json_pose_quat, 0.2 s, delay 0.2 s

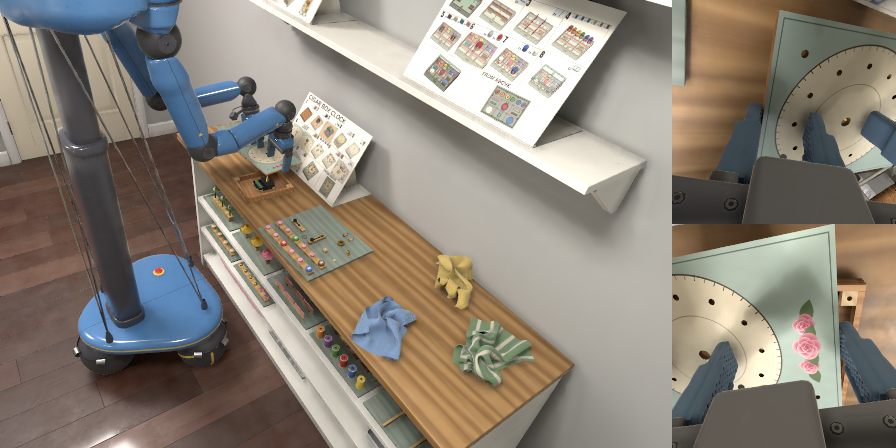R 489 -190 905, 0 15 -99, 0 -99 -15, 90. L 489 -44 906, 0 -34 -94, 1 -94 34, 38. Base. Camera -418 -1496 1862, 55 57 -61, 77 -63 10
{"right": {"position": [0.489, -0.190, 0.905], "rotation": [0.077, -0.997, -0.001, 0.000], "gripper": 0.090}, "left": {"position": [0.489, -0.044, 0.906], "rotation": [0.170, 0.985, 0.003, 0.000], "gripper": 0.038}, "base": [0.000, 0.000, 0.000]}

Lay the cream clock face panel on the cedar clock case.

{"right": {"position": [0.489, -0.188, 0.905], "rotation": [0.081, -0.997, -0.002, 0.000], "gripper": 0.088}, "left": {"position": [0.488, -0.047, 0.907], "rotation": [0.175, 0.985, 0.001, 0.000], "gripper": 0.037}, "base": [0.001, -0.007, -0.043]}
